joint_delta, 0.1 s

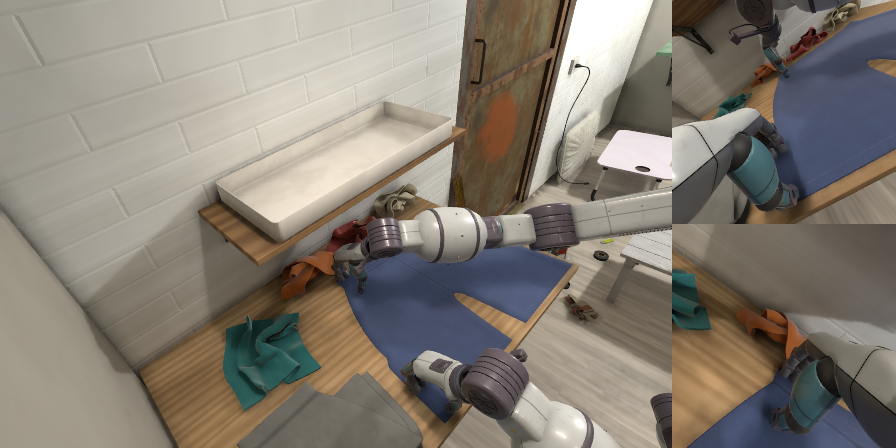R joints 91 14 -40 55 11 -80 57, 1026 -209 22, 1 0 -100, 82 -57 1, 55, tips 22 21 153, 30 96 155, 6 96 154. L joints 64 20 -22 102 37 -86 -4, 784 103 21, 0 0 -100, -82 57 0, 55, tips 21 -20 153, 30 -96 154, 6 -96 154. Torso joints 373. Base. Camera 825 540 844, 23 -76 -61, -97 -20 -11

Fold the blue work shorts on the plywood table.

R499499500497501501500497t500505499i500498500m500499500 L499499499495499505498498t501496500i500503500m500502500
